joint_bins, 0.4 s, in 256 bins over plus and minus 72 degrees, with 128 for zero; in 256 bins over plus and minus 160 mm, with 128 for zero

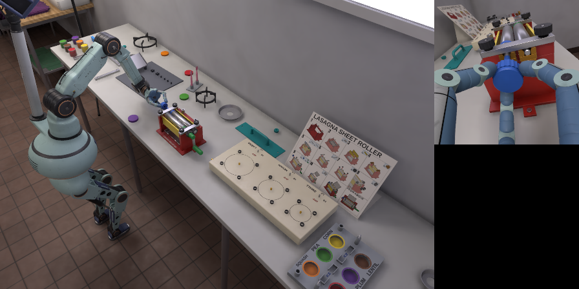R joints -4 46 108 -83 93 -64, 421 -217 114, -7 -100 -1, -71 6 -70, 31, tips 0 -22 146, 21 13 146, -20 12 146. Torso joints 261. Base. Camera -428 -1500 1250, 51 51 -69, 71 -70 0

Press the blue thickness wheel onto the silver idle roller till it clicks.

131 128 128 126 128 128 29 128 134 124 121 124 122 135 123 122 128 128 128 128
